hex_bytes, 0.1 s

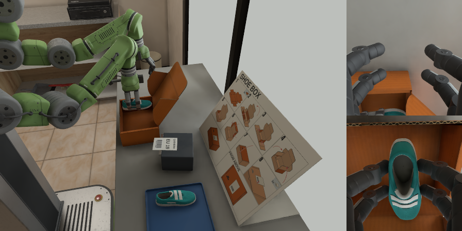R -182 565 775, 0 100 0, -19 0 98, 27, tips 18 -22 145, 18 21 146, -18 27 146, -18 -27 146. L -155 528 961, 8 100 1, 98 -8 20, 48, tips 18 32 147, 18 -31 147, -18 -31 146, -18 31 147. Base. Camera 658, -1 63 78, 100 2 0

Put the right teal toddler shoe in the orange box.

7FE7F18C6800800800E6B8008008008008008008008008008008008008008008008008008009F5800800800800800800800800800800800800800800800
